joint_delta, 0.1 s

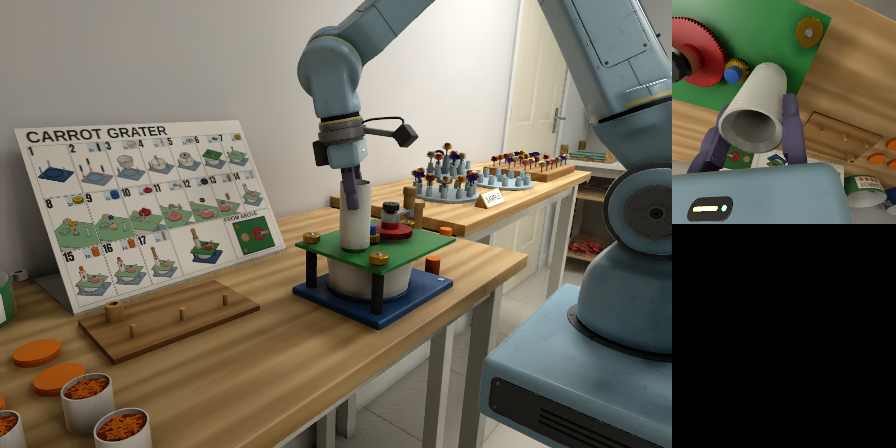R joints -1 23 33 115 -33 67 -6, 414 183 174, -16 -9 -98, -51 86 0, 47. Torso joints 507. Camera -3 691 328, 64 -72 -28, -75 -67 2

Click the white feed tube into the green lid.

R497502498503498493507490
